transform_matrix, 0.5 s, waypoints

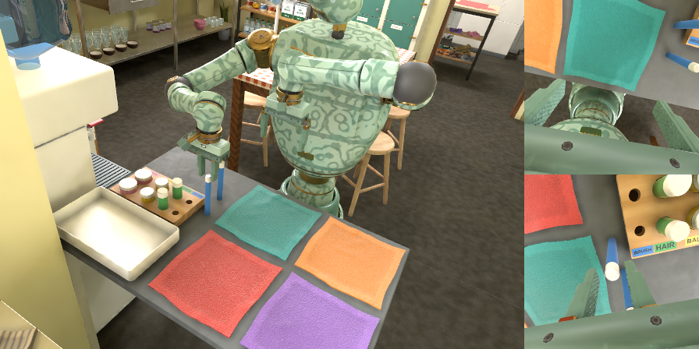R 476 -173 158, 0 1 -100, -1 -100 -1, 33. L 349 -14 277, 0 0 -100, 0 -100 0, 110. Base. Camera 1213 346 816, -74 -35 -58, -49 86 11
right matrix: 1.000 -0.013 -0.001 0.476 -0.013 -1.000 0.005 -0.173 -0.001 -0.005 -1.000 0.158; gripper: 0.033
left matrix: 1.000 0.000 -0.001 0.349 0.000 -1.000 0.000 -0.014 -0.001 0.000 -1.000 0.277; gripper: 0.110
base: 0.000 0.000 0.000

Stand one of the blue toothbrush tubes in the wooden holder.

right matrix: 1.000 -0.012 0.002 0.476 -0.012 -1.000 0.005 -0.174 0.002 -0.005 -1.000 0.116
left matrix: 1.000 0.000 0.000 0.348 0.000 -1.000 0.000 -0.014 0.000 0.000 -1.000 0.277
base: 0.000 0.000 -0.001
